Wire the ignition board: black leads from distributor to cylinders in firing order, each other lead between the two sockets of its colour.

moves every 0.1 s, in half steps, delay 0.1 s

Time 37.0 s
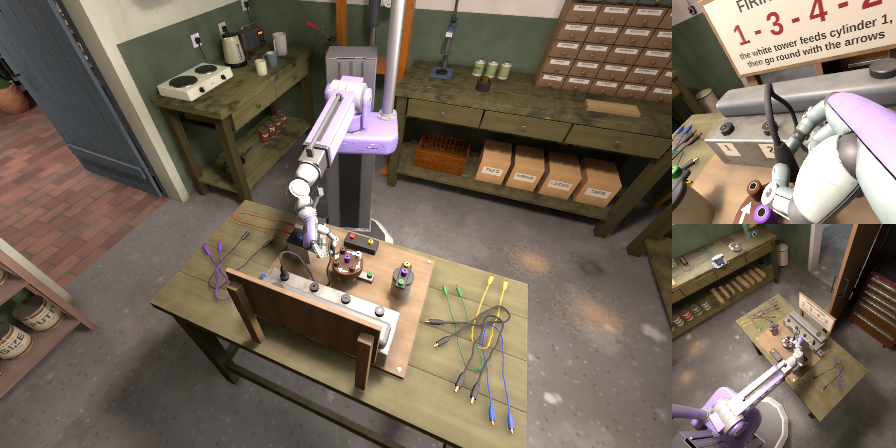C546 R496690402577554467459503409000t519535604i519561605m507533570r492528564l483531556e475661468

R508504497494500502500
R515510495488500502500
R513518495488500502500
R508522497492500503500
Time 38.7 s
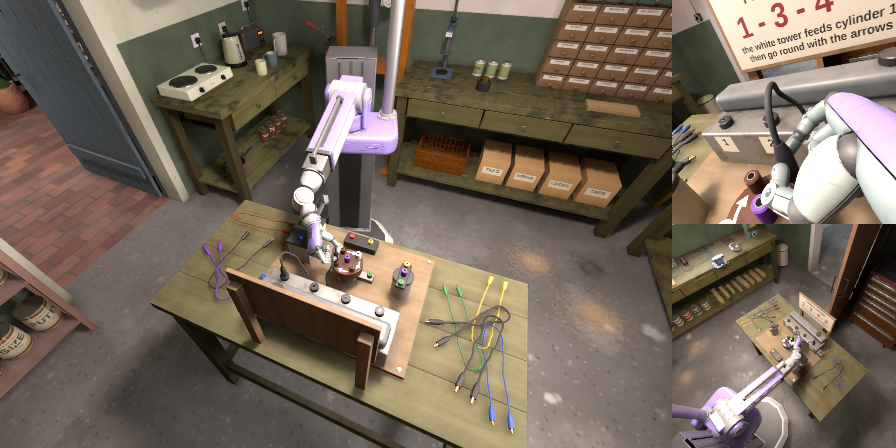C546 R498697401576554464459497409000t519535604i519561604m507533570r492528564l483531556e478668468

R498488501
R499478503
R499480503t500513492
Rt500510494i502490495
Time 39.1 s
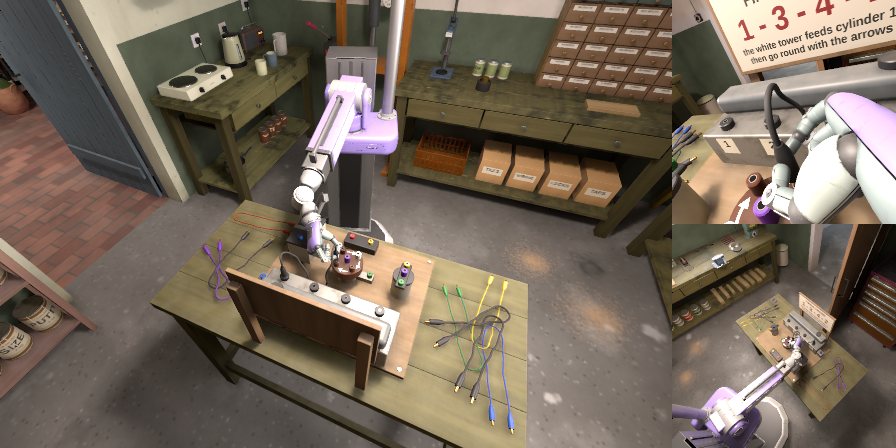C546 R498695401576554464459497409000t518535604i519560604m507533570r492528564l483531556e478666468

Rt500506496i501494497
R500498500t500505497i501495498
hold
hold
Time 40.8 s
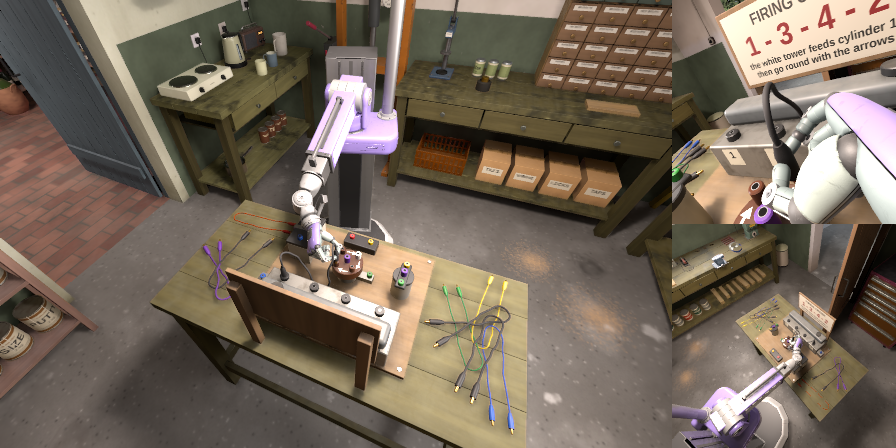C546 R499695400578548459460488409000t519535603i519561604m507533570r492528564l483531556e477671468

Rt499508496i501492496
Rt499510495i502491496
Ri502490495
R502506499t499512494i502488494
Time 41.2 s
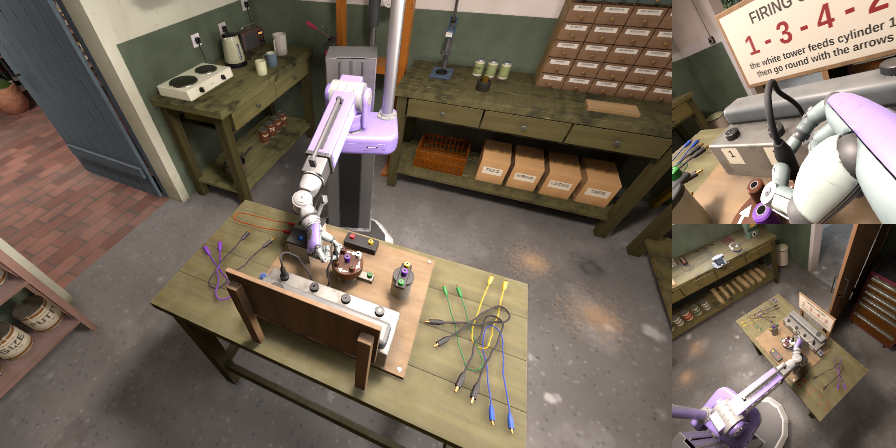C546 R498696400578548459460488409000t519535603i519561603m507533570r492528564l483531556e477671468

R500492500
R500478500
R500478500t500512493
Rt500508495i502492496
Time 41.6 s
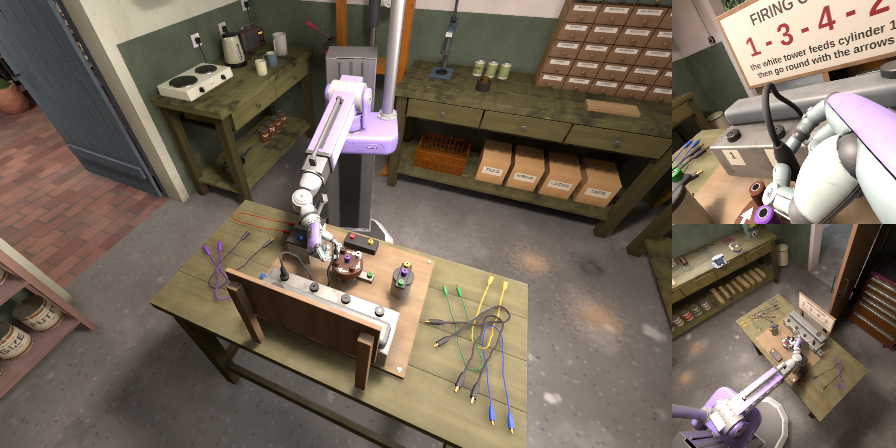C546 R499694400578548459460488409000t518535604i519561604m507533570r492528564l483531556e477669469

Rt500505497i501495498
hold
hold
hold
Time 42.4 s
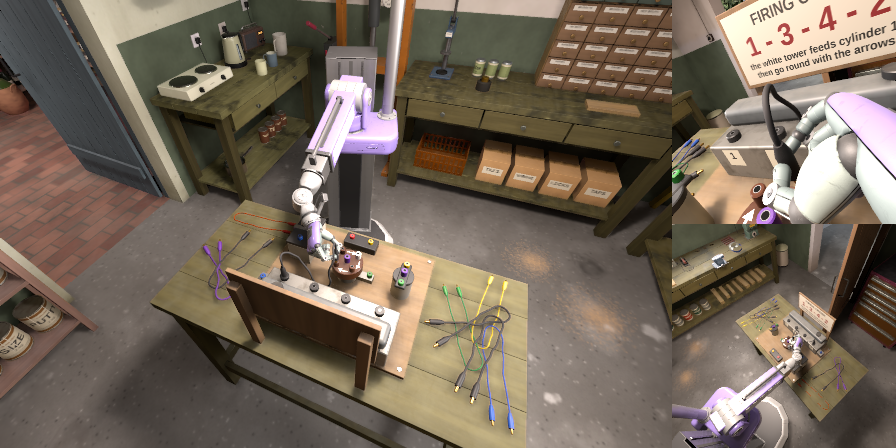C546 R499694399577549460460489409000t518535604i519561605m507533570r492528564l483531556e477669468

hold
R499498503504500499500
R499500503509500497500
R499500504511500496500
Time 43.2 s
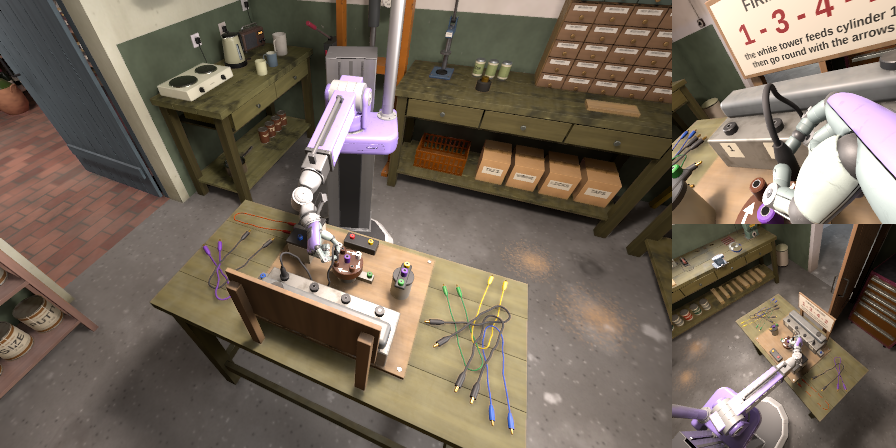C546 R499695400578551464460497409000t518535603i519561605m507533570r492528564l483531556e477667467

R499500503
R501502502
R501504502
R501506502
R499508503
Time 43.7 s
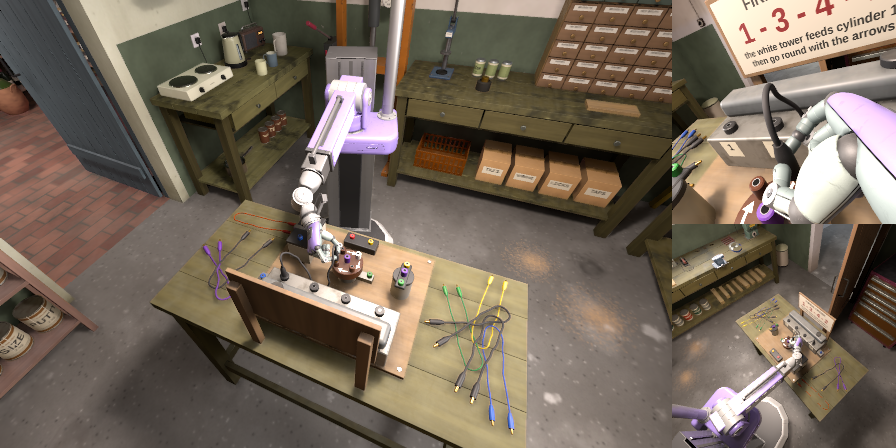C546 R499695400578551464460497409000t518535603i519561605m507533570r492528564l483531556e477667467

R498512501i501493496
Rt499507497i501492496
Rt499509496i502491496
R502508499t499510495i502490495
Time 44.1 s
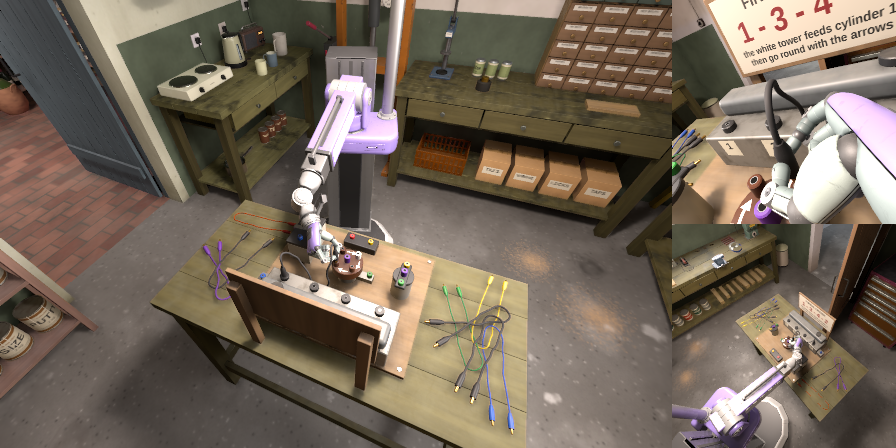C546 R498696400578551464460497409000t519535603i519561603m507533570r492528564l483531556e477668467

Rt499511494i502489494
Rt499512494i501488494
hold
R500500500
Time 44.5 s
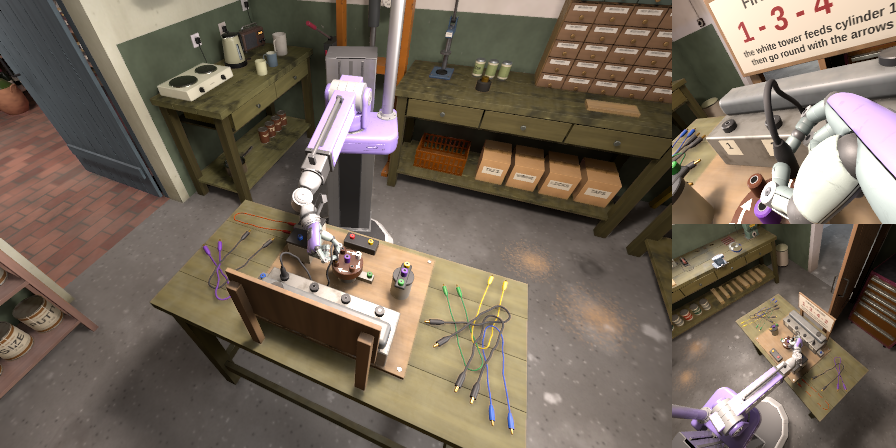C546 R498696400578551464460497409000t519535603i519560603m507533570r492528564l483531556e477668467

R500492500
R500486500
R499482503t500510494i502490494
R497486503499500498500t499506497i501493497
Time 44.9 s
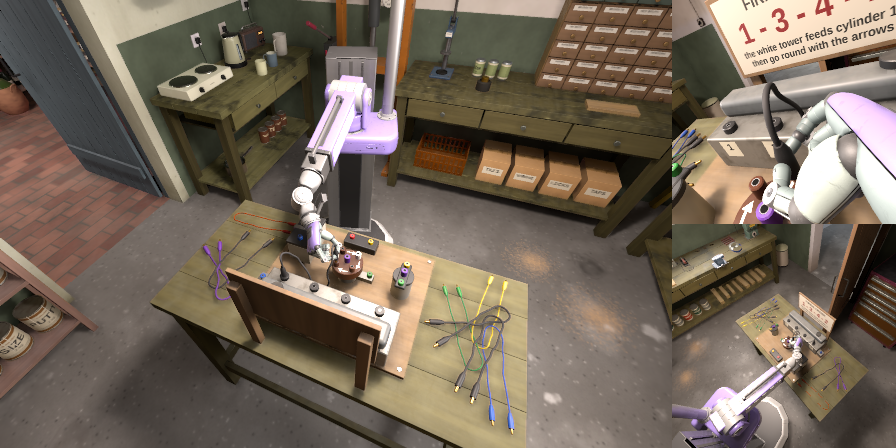C546 R499695400578551464460497409000t518535604i518561604m507533570r492528564l483531556e477667467

Rt499504497i501495497
hold
Ri501494497
hold
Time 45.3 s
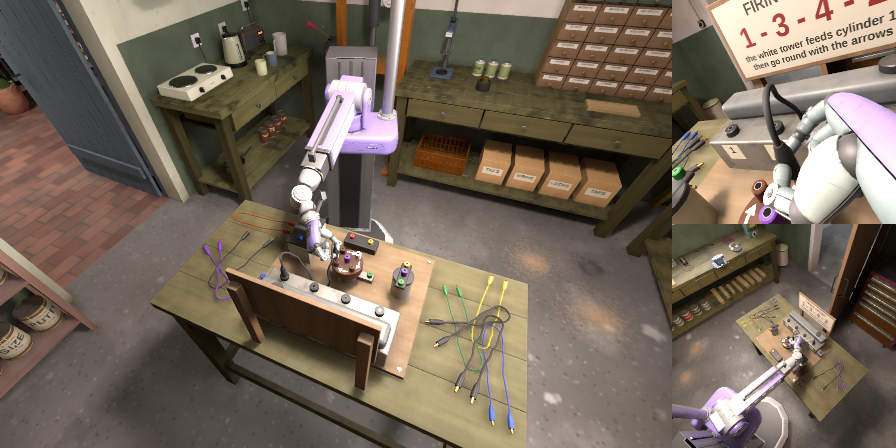C546 R498693400578551464460497409000t518535603i518562604m507533570r492528564l483531556e477666468

R501506502502500499500
R501510504
R501508504
hold
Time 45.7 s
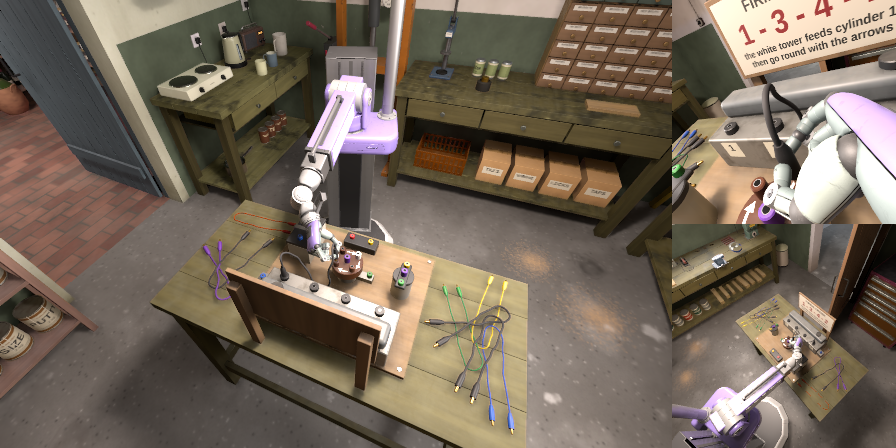C546 R498694401579551465460498409000t517535603i518562605m507533570r492528564l483531556e477666468

hold
hold
R501500502503500501500
R501502502504500501500
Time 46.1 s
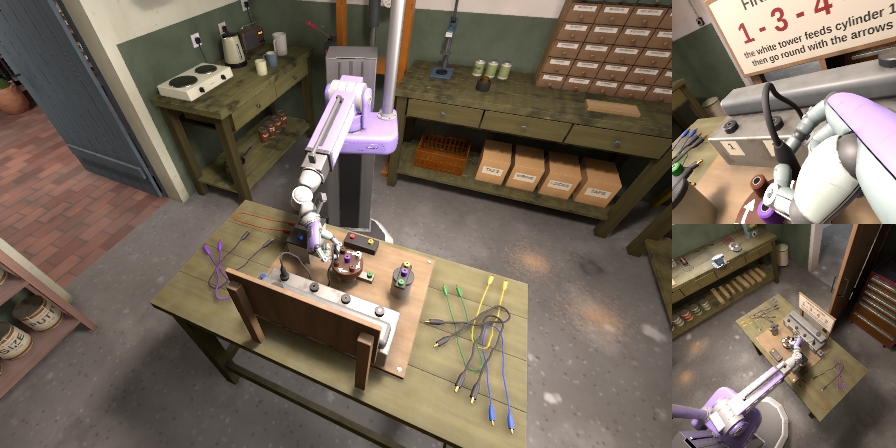C546 R499695401578551465460499409000t517535603i518562605m507533570r492528564l483531556e477667468

R499504503
R498504501
R500506500
R500510500
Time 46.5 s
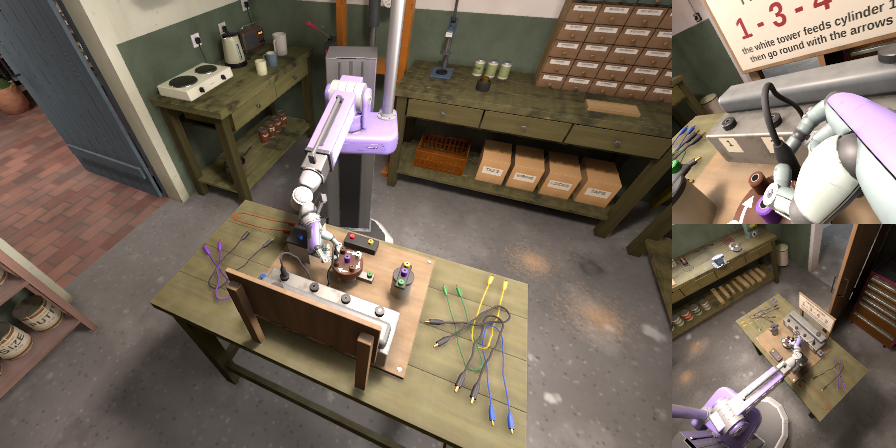C546 R499696401578552465460500409000t518535603i518562605m507533570r492528564l483531556e477667467

hold
Rt500506497i502492496
Rt500507497i502491495
Rt500508496i502490494
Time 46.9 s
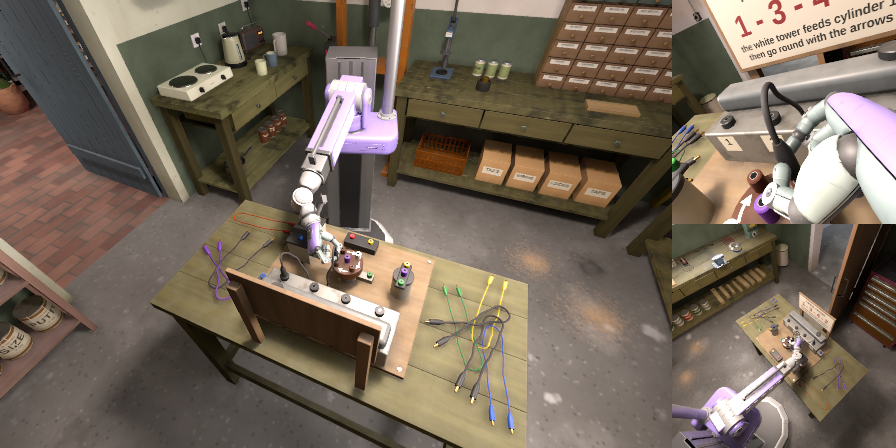C546 R499697401578552465460500409000t519535603i519561604m507533570r492528564l483531556e477668467

R499502503t500511494i502487493r500501499
R499504503t500515492i503485491
R499506503t500515491i503485490
R499510503
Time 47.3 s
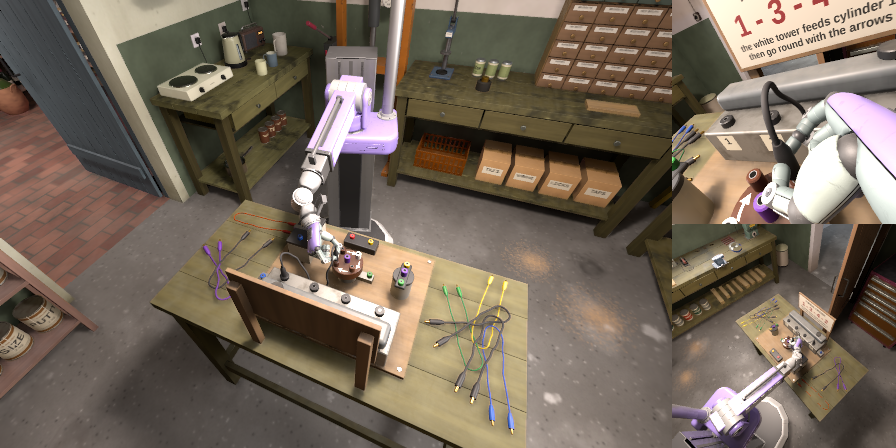C546 R499697401578552465460500409000t519535603i519560604m507533570r492529564l483531556e477668467

R501512502i503485491
R500512500
R500514500
R500516500
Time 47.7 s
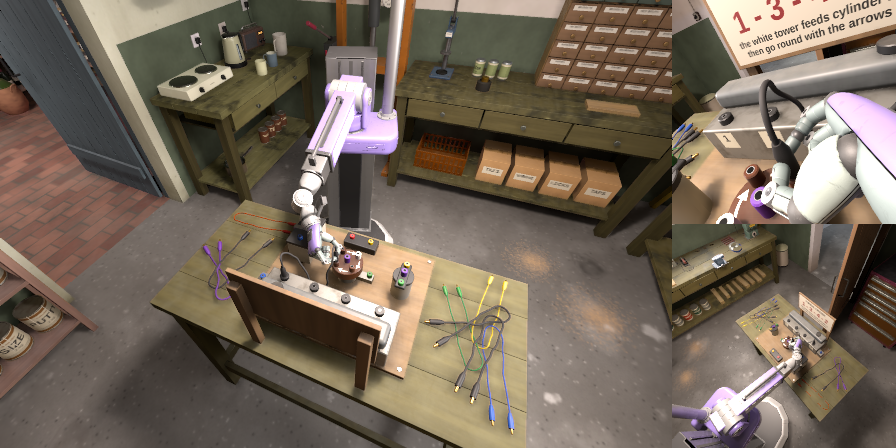C546 R499699401578552465460500409000t519535603i520560604m507533570r492529564l483531556e477669468

R500518500
R500520500502500499500
R500518500
R500518500
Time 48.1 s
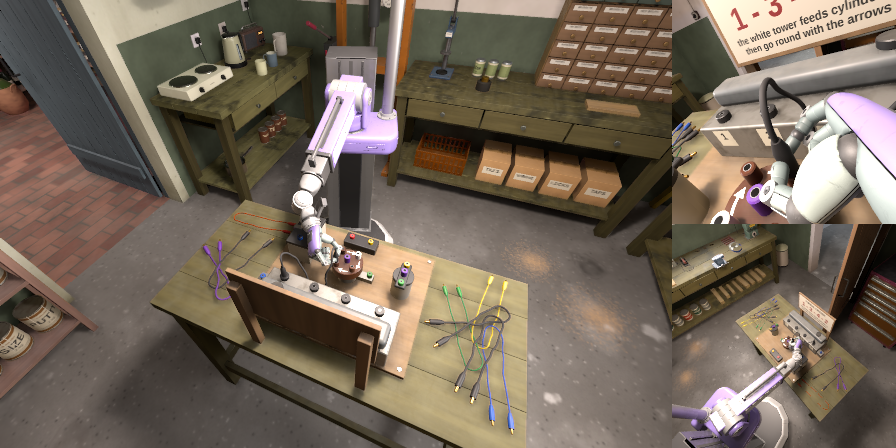C546 R498700401578552465459500409000t521535603i520560603m507533570r492529564l483531556e477671467

hold
hold
R501506502500500500500
R501496502t499511494i501488493r500500499
R501496502t500504498i500496498
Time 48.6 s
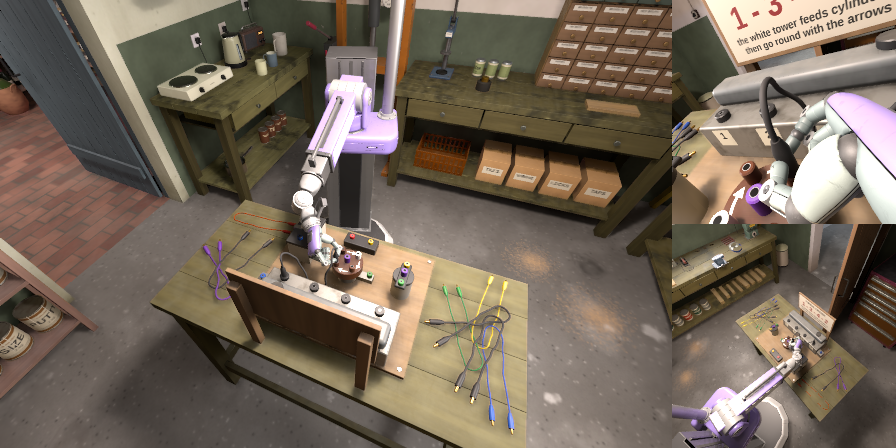C546 R498700401578553466459500409000t521535603i520560604m507533570r492529564l483531556e477670467

Rt501500500i501500500r499500500l499500500
Rt501499500i501500500r499500500l499500500
R500498500t501498500i501500499r500500499l501500500
Rt501498500i500500499r501500500l501500500
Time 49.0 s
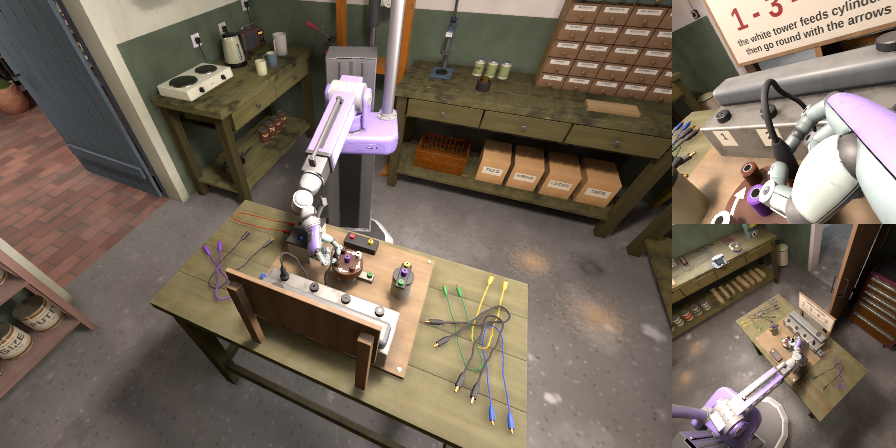C546 R498700401578552466459500409000t521534604i520562604m507533570r492529564l482531556e477670468

Rt500497500i500502500
Rt499493501i499506501m500500505r500500503l500500502
Rt497494501i498506501m500501510l500500508
Rt497497500i498503501m500502511r499501509l500499508
R497498503t498499500i499501501m500503510l500501507
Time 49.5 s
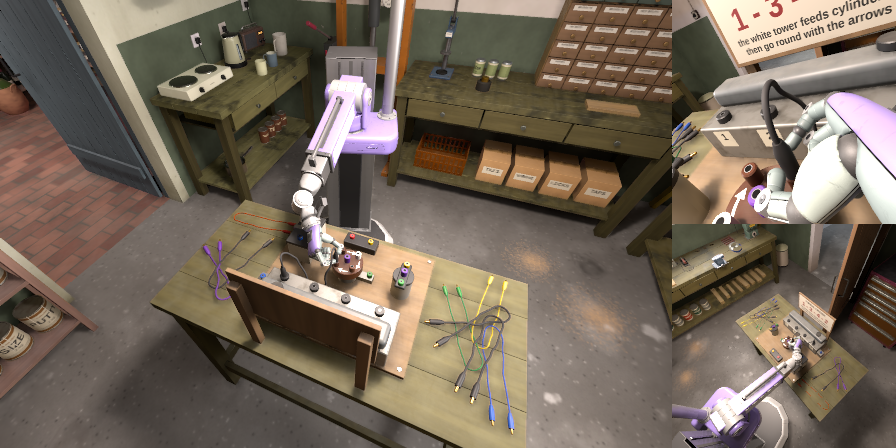C546 R499700401578552466459500409008t520528604i519567604m507533575r492529567l483531559e477670467

R482490508t498496500i499504501m500502507r499501504l500501504
R463476515502502499500t498494501i499507500m500501503r500501503
R449460518506510500500m499501502r500501503l500501502
R446450515513518500500r500501503l500501502
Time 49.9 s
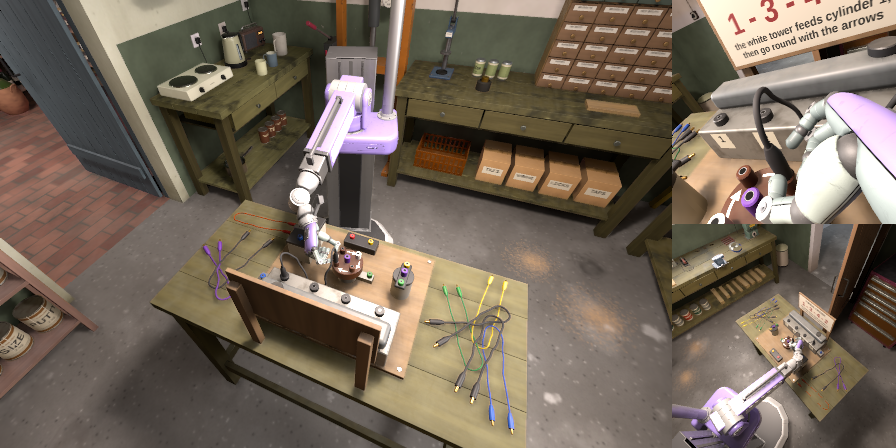C546 R495698403578552465459501409015t517523605i517572606m507535585r491530574l482531565e474668469

R452446508515526499500t500499500m500501502r500501502l500501505
R462448500515530501500
R466452495513532502500l500500502
R468454492511532502500l500500501
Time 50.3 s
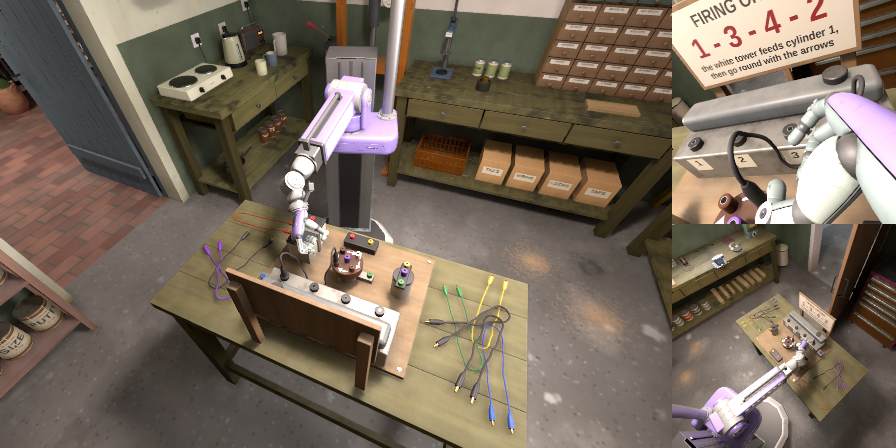C546 R484687404571556458443510418020t517521605i517575605m506536587r492531578l482532570e472655472

R465452491509532501500
R463452490509534501500
R458452489509534501500
R458452489508534504500
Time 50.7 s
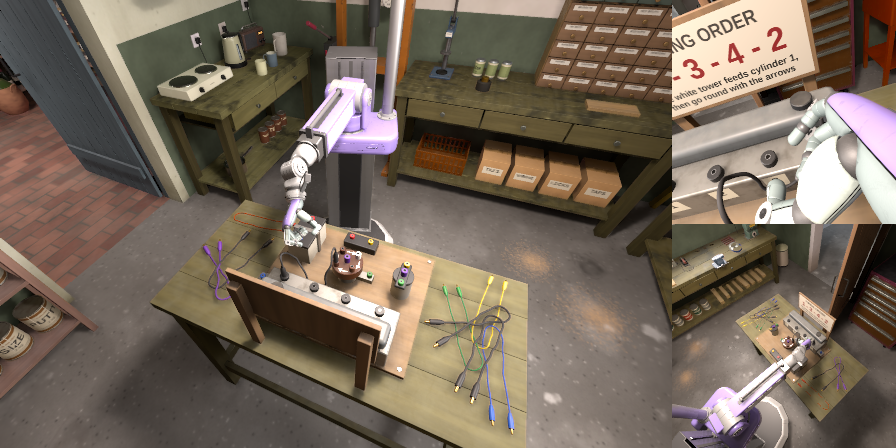C546 R476677402559561447425515435020t517521605i517575605m507536587r492532578l482532570e475644472

R465460491508532504500
R474470492505532502500
R483482495503526501500
R492490496503518501500
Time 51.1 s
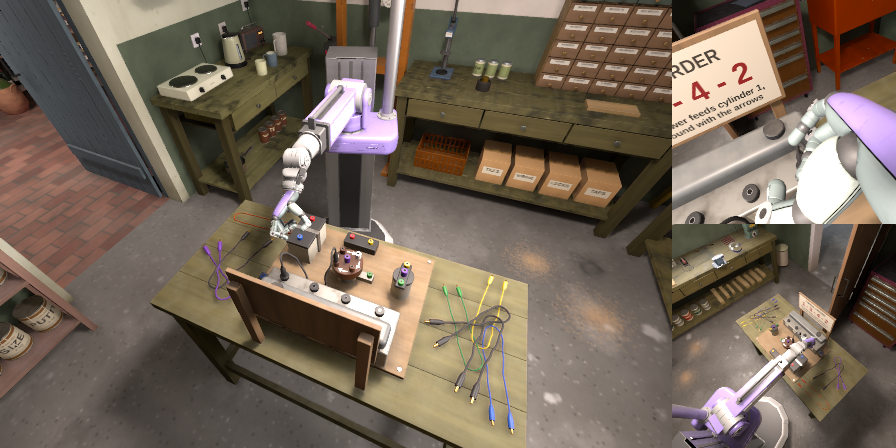C546 R467669399543565438412517456020t517521605i517575605m507536587r492532578l482532570e478635469

R497496499500510500500
R498500501500504500500
hold
hold
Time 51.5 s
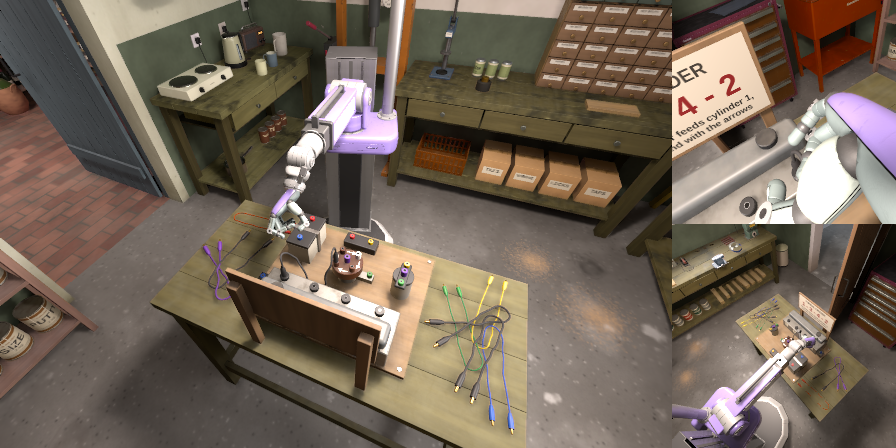C546 R466668398538566435408517464020t517521605i517575605m507536587r492532578l482532570e480634468

hold
B502504500
B504512500
B508521500
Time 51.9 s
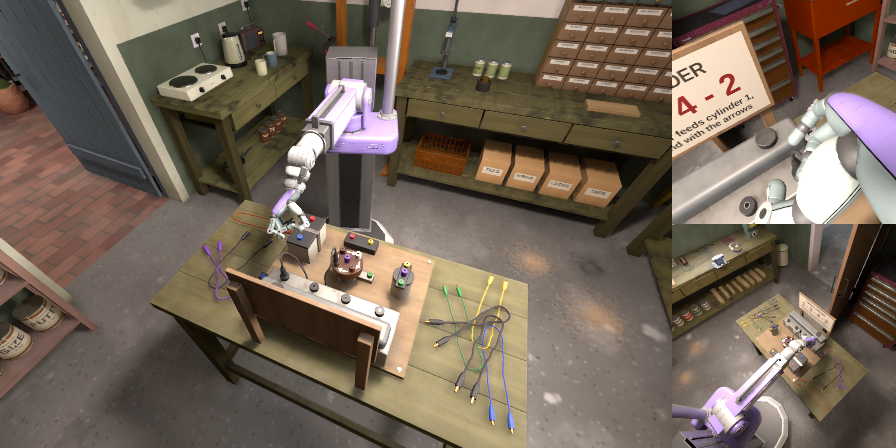C546 R467668398538566435408517464020t517521605i517575605m507536587r492532578l482532570e481634467

B511529500
B514537500
B516543500
B518550500
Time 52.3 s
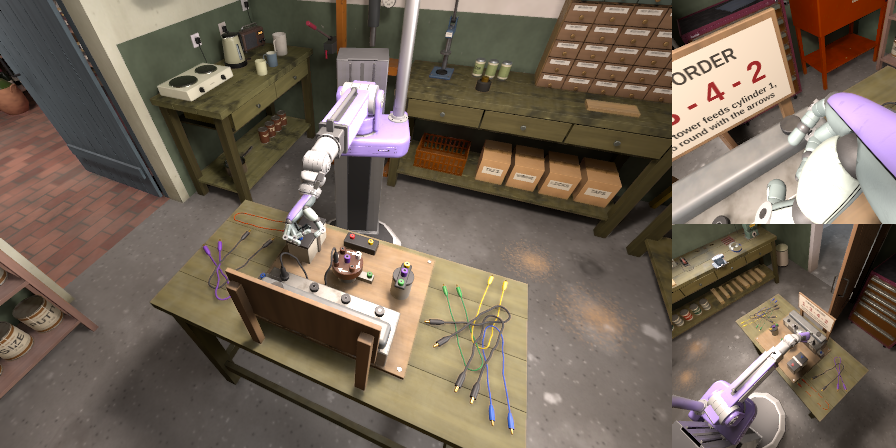C546 R480668391538566435408517464020t517521605i517575605m507536587r492532578l482532570e492634461

B520555499
B522559499
B523562500
B524565500
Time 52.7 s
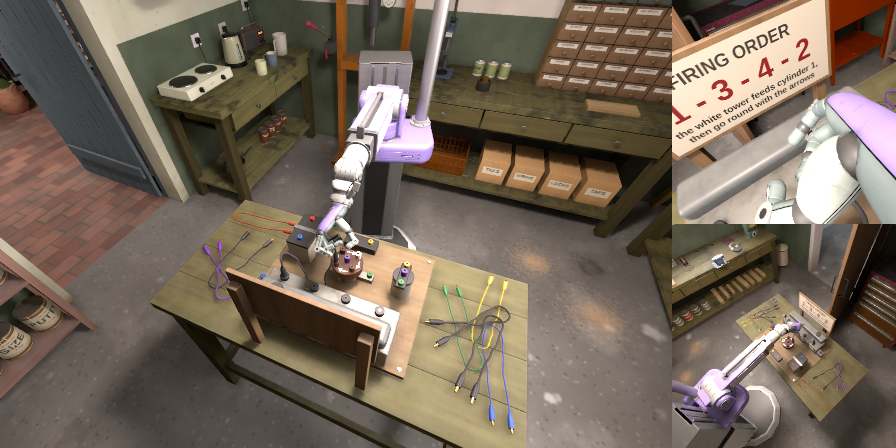C546 R504668379538566435408517464020t517521605i517575605m507536587r492532578l482532570e514634450

R503498501 B524565500
B524564500
B523561500
B522559499
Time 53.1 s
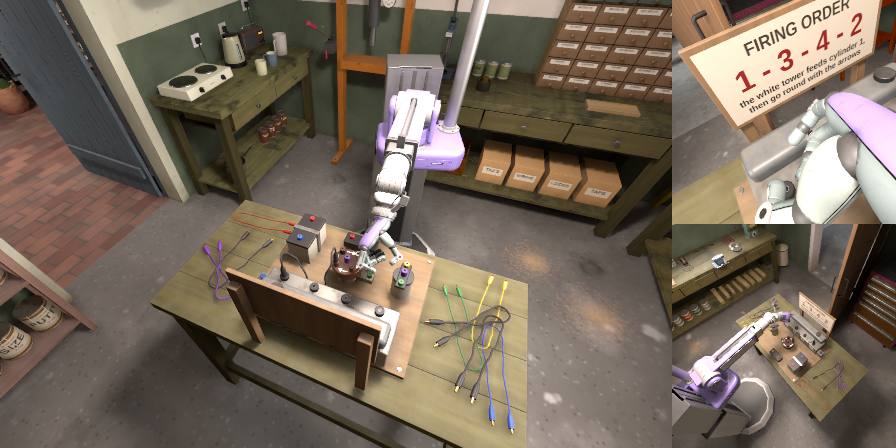C546 R531668366537566435408517464020t517521605i517575605m507536587r492532578l482532570e542634436

B520555499
B518549500
B516544500
B514537500
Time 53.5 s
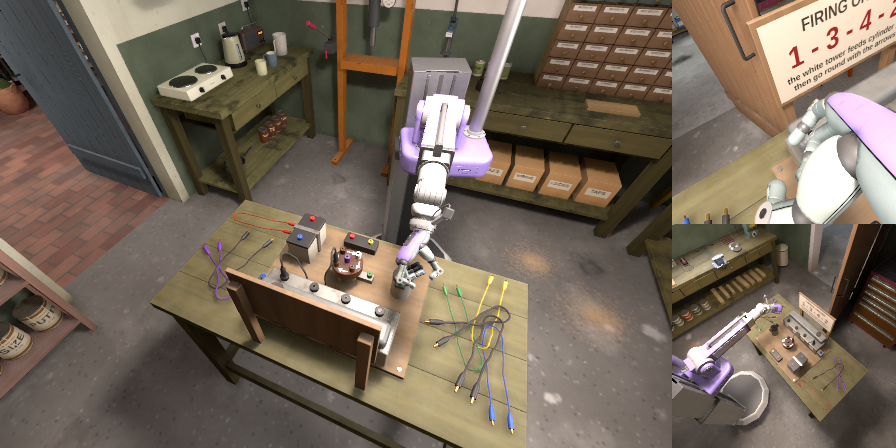C546 R553668354537566435408517464020t517521605i517575605m507536587r492532578l482532570e565634425

B511529500
B508521500
B505513500
hold
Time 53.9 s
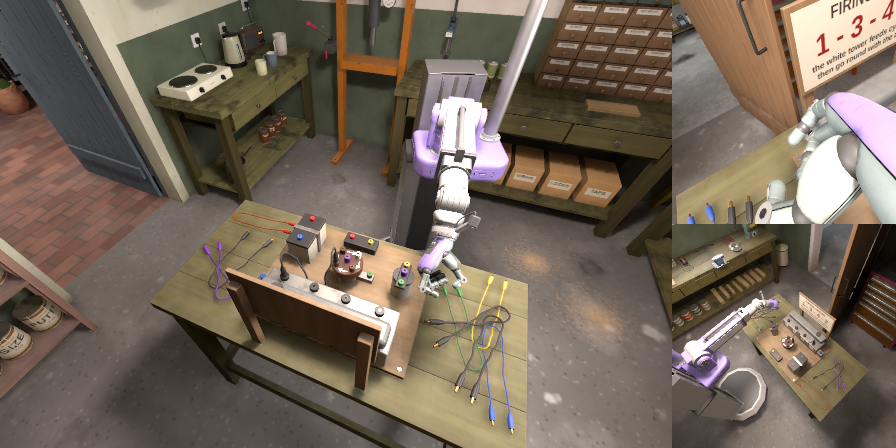C546 R564668348537566435408517464020t517521605i517575605m507536587r492532578l482532570e578634418

hold
hold
R503502501504506499500t500503499i500496500
R505504502506516500500t500505499i500495500
